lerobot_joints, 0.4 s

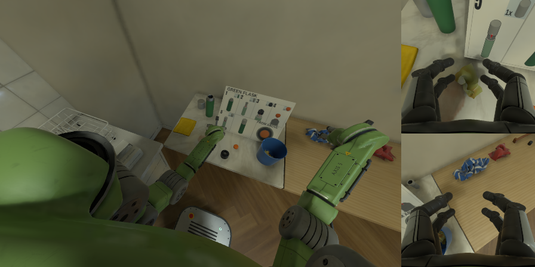R joints 20 -20 88 50 146 88 -105, 607 -429 293, 60 -37 -71, -53 -85 0, 56, tips 18 -36 147, 18 36 146, -18 35 146, -18 -35 146. L joints -15 -9 46 56 -4 -61 136, 653 119 67, 70 10 -71, 15 -99 0, 52, tips 18 34 146, 18 -34 147, -18 -34 147, -18 34 147. Torso joints 741. Base. Camera 100 24 797, 54 20 -82, 35 -94 0
{"right_j1.pos": 20.1, "right_j2.pos": -19.9, "right_j3.pos": 88.2, "right_j4.pos": 49.8, "right_j5.pos": 145.6, "right_j6.pos": 87.8, "right_j7.pos": -104.7, "right_grip.pos": 44, "right_thumb_x.pos": 18.4, "right_thumb_y.pos": -36.1, "right_thumb_z.pos": 146.9, "right_index_x.pos": 18.4, "right_index_y.pos": 35.5, "right_index_z.pos": 146.5, "right_middle_x.pos": -18.4, "right_middle_y.pos": 35.5, "right_middle_z.pos": 146.5, "right_ring_x.pos": -18.4, "right_ring_y.pos": -35.5, "right_ring_z.pos": 146.5, "left_j1.pos": -14.7, "left_j2.pos": -9.0, "left_j3.pos": 45.6, "left_j4.pos": 56.1, "left_j5.pos": -4.2, "left_j6.pos": -60.8, "left_j7.pos": 136.3, "left_grip.pos": 41, "left_thumb_x.pos": 18.4, "left_thumb_y.pos": 34.0, "left_thumb_z.pos": 146.3, "left_index_x.pos": 18.4, "left_index_y.pos": -33.9, "left_index_z.pos": 146.6, "left_middle_x.pos": -18.4, "left_middle_y.pos": -33.9, "left_middle_z.pos": 146.6, "left_ring_x.pos": -18.4, "left_ring_y.pos": 33.8, "left_ring_z.pos": 146.7, "t1.pos": 741.4, "forward.pos": 0.0, "left.pos": 0.0, "turn_left.pos": 0.0}

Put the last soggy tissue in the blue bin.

{"right_j1.pos": 20.1, "right_j2.pos": -19.9, "right_j3.pos": 88.2, "right_j4.pos": 49.8, "right_j5.pos": 145.6, "right_j6.pos": 87.8, "right_j7.pos": -104.7, "right_grip.pos": 44, "right_thumb_x.pos": 18.4, "right_thumb_y.pos": -35.8, "right_thumb_z.pos": 146.1, "right_index_x.pos": 18.4, "right_index_y.pos": 35.7, "right_index_z.pos": 146.6, "right_middle_x.pos": -18.4, "right_middle_y.pos": 35.7, "right_middle_z.pos": 146.6, "right_ring_x.pos": -18.4, "right_ring_y.pos": -35.7, "right_ring_z.pos": 146.6, "left_j1.pos": -14.6, "left_j2.pos": -6.2, "left_j3.pos": 40.9, "left_j4.pos": 52.6, "left_j5.pos": -7.6, "left_j6.pos": -54.6, "left_j7.pos": 136.9, "left_grip.pos": 42, "left_thumb_x.pos": 18.4, "left_thumb_y.pos": 33.8, "left_thumb_z.pos": 146.2, "left_index_x.pos": 18.4, "left_index_y.pos": -34.3, "left_index_z.pos": 146.7, "left_middle_x.pos": -18.4, "left_middle_y.pos": -34.0, "left_middle_z.pos": 146.6, "left_ring_x.pos": -18.4, "left_ring_y.pos": 33.3, "left_ring_z.pos": 146.7, "t1.pos": 741.4, "forward.pos": 0.0, "left.pos": 0.0, "turn_left.pos": 0.0}
